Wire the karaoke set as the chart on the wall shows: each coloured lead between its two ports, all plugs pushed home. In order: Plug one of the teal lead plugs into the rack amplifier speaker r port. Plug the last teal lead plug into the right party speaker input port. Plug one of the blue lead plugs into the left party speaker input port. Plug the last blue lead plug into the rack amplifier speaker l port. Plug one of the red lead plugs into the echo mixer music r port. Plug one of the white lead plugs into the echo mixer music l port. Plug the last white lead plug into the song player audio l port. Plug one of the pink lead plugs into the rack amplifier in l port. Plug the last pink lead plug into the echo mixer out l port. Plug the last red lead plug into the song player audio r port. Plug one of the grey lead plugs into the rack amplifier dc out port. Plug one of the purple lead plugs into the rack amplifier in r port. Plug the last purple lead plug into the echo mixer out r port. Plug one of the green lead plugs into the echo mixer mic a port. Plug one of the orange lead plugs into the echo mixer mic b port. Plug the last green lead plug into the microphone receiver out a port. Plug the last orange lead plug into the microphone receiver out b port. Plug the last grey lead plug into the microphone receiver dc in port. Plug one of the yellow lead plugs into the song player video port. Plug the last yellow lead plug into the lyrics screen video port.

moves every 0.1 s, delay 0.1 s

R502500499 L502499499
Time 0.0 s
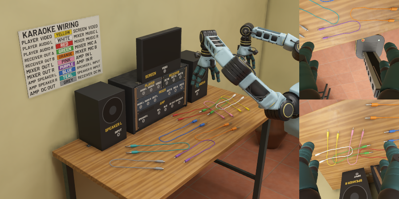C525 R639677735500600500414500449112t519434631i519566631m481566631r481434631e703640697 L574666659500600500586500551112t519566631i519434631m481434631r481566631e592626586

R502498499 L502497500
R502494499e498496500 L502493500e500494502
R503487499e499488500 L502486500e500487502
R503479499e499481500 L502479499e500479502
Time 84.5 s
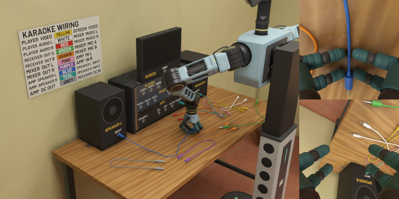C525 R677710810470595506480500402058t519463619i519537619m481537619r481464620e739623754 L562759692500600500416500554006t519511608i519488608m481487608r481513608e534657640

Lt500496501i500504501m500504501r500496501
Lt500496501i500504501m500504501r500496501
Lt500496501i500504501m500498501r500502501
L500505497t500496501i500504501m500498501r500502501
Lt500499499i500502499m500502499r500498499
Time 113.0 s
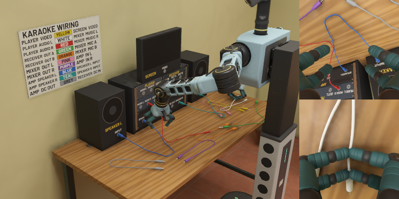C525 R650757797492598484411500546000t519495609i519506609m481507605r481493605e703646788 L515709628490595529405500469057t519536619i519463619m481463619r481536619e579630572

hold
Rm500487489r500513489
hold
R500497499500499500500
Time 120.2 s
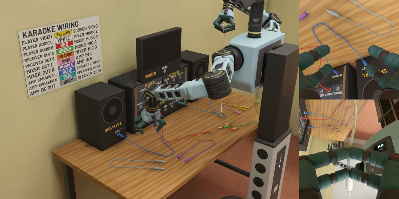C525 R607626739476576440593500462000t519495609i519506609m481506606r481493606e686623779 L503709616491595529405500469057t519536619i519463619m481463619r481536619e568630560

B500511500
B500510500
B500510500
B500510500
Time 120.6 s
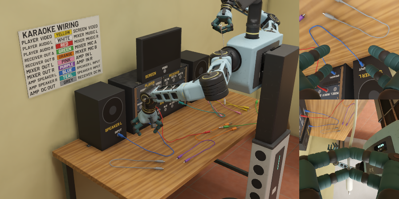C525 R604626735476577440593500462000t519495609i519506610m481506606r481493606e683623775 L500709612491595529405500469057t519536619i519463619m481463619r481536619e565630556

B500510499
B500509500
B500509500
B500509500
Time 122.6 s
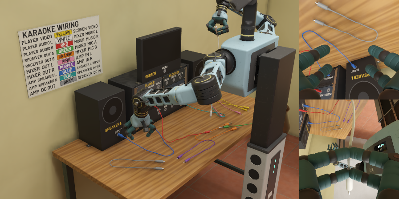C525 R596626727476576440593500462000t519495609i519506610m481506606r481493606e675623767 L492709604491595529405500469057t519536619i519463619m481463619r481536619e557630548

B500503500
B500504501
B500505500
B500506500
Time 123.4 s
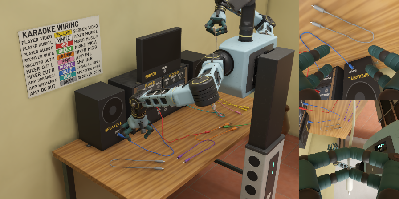C525 R593626724476576440593500462000t519495609i519506610m481506606r481493606e672623764 L489709601491595529405500469057t519536619i519463619m481463619r481536619e554630545

B500508500
B500509499
B500510499
B500510500
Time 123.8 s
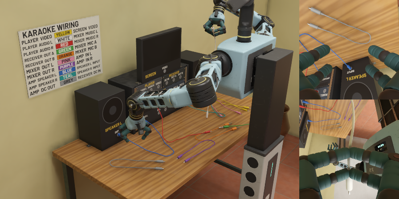C525 R590626721476576440592500462000t519495609i519506610m481506606r481493606e669623760 L486709598491595529405500469057t519536619i519463619m481463619r481536619e551630541

B500510500
B500510500
B500510500
B500511500
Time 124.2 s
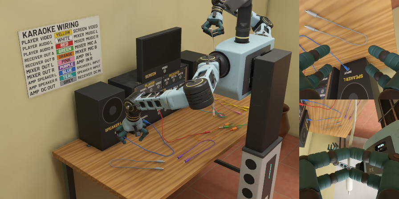C525 R587626717476576440592500462000t519495609i519506610m481506606r481493606e666623757 L483709594491595529405500469057t519536619i519463619m481463619r481536619e548630538

B501511500
B501511500
B500511500
B500511500
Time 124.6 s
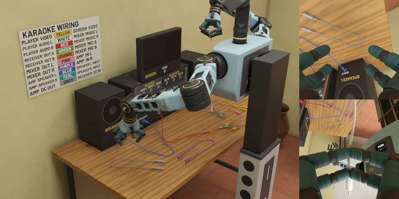C525 R584626714476576440592500462000t519495609i519506610m481506606r481493606e663623753 L480709591491595529405500469057t519536619i519463619m481463619r481536619e544630534

B500510500
B500510500
B500510500
B500510499
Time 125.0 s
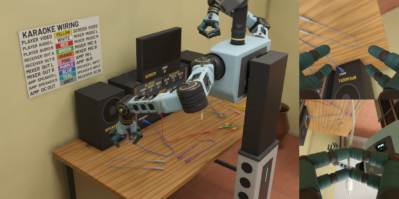C525 R581626711476576440592500462000t519495609i519506610m481506606r481493606e661623751 L477709588491595529405500469057t519536619i519463619m481463619r481536619e542630532

B500510499
B500510500
B500509500
B500508500
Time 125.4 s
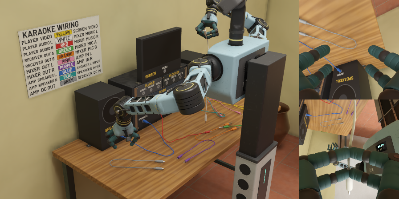C525 R578626707476577440592500462000t519495609i519506610m481506606r481493606e657623747 L474709585491595529405500469057t519536619i519463619m481463619r481536619e538630528

B500508500
B500508500
B500507500
B500506500
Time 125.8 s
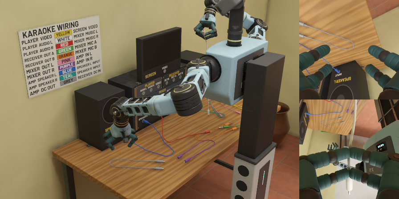C525 R576626705475576440592500462000t519495609i519506610m481506606r481493606e655623745 L472709582491595529405500469057t519536619i519463619m481463619r481536619e537630526

B500505500
B500505500
B500504500
B500504500
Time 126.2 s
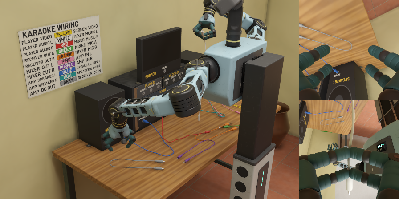C525 R574626703476576440592500462000t519495609i519506610m481506606r481493606e654623743 L470709581491595529405500469057t519536619i519463619m481463619r481536619e535630524

hold
B500502500
hold
B500502500
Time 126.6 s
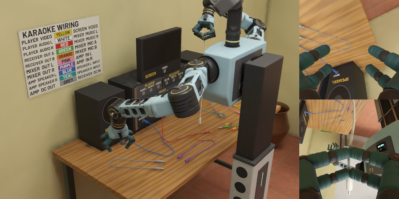C525 R574626703476576440592500462000t519495609i519506610m481506606r481493606e653623742 L470709580491595529405500469057t519536619i519463619m481463619r481536619e534630523

B501510500
B501523499
B500531499
B500530500
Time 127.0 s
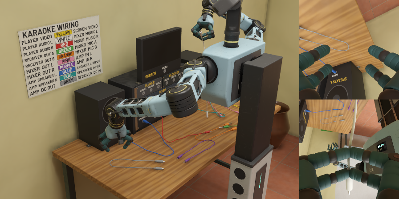C525 R571626700475576440592500461000t519495609i519506610m481506606r481493606e650623739 L466708577490595529405499470057t519536619i519463619m481463619r481536619e531630520

B500520500
hold
hold
hold
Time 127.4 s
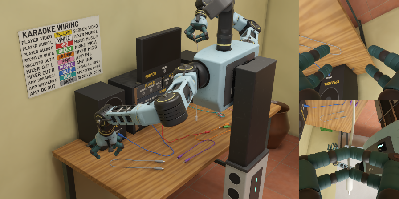C525 R563626691476577441592500462000t519495609i519506610m481506606r481493606e644623732 L460710569491595530405501470057t519536619i519463619m481463619r481536619e525630513

hold
hold
hold
hold
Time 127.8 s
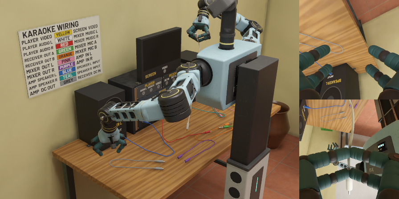C525 R565626694475576440592500461000t519495609i519506610m481506606r481493606e644623732 L461709571491595529405500470057t519536619i519463619m481463619r481536619e525630514

hold
hold
hold
hold
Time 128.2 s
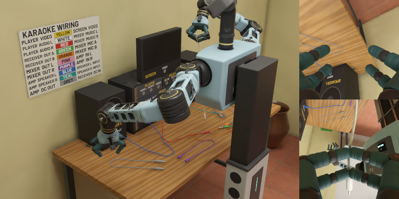C525 R565626693475576440592500462000t519495609i519506610m481506606r481493606e644623732 L461709571491595529405500470057t519536619i519463619m481463619r481536619e525630514

hold
hold
hold
hold
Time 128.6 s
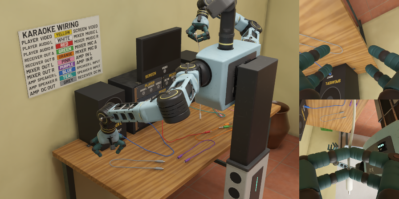C525 R565626693475577440592500462000t519495609i519506610m481506606r481493606e644623732 L461709570491595529405500470057t519536619i519463619m481463619r481536619e525630514

hold
hold
hold
hold
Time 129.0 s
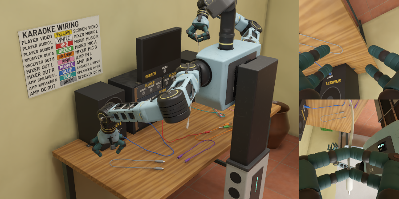C525 R565626693475576440592500462000t519495609i519506610m481506606r481493606e644623732 L461709570491595529405500470057t519536619i519463619m481463619r481536619e525630514

R503500505500505500500
R506501513500511500500
R516502526500521500500
R526503538501529500500
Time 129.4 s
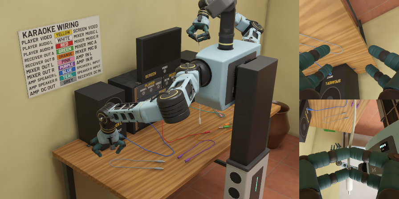C525 R566626697469576443588500452000t519495609i519506610m481506606r481493606e649624730 L461709570491595530405500470057t519536619i519463619m481463619r481536619e525630514

R534504546501534500500
R536505547501535500500
R530504539500530500500
R520504527500523500500
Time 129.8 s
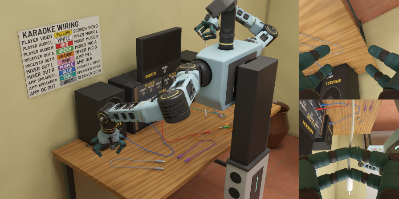C525 R577628712450576459564500423000t519495609i519506610m481506606r481493606e666627720 L461709570491595530405500470057t519536619i519463619m481463619r481536619e525630514

R506508513500514499500
R494515502501507499500
R480527492503502496500
R469539485506501492500
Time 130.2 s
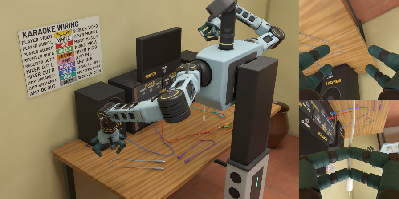C525 R577631715446577465554500416000t519495609i519506610m481506606r481493606e670628717 L461709570491595530405500470057t519536619i519463619m481463619r481536619e525630514

R460549481508500488500
R455554478510500485500
R453556477511500484500e441498534
R452557476511502484500
